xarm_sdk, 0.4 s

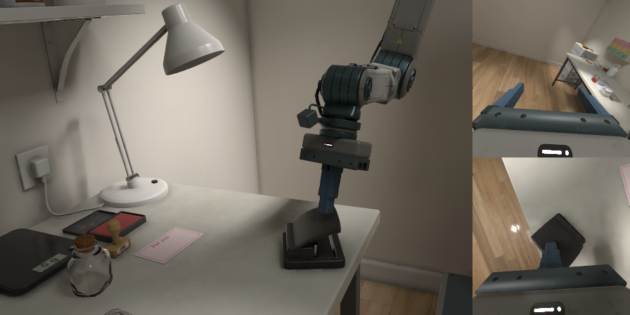R 598 -371 92, 31 -9 -95, -28 -96 0, 0. L 698 246 248, 92 -27 -29, -18 -94 30, 110. Camera 1301 -146 422, -83 -47 -30, -47 88 -8
right.set_servo_cartesian([597.6, -370.8, 92.0, -179.9, -18.6, -16.2])
right.set_gripper_position(0)
left.set_servo_cartesian([697.7, 246.4, 248.4, 134.8, -65.3, 31.4])
left.set_gripper_position(850)

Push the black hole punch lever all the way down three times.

right.set_servo_cartesian([594.7, -366.2, 67.9, -180.0, -18.9, -16.2])
right.set_gripper_position(2)
left.set_servo_cartesian([695.5, 247.9, 249.4, 134.5, -65.4, 31.7])
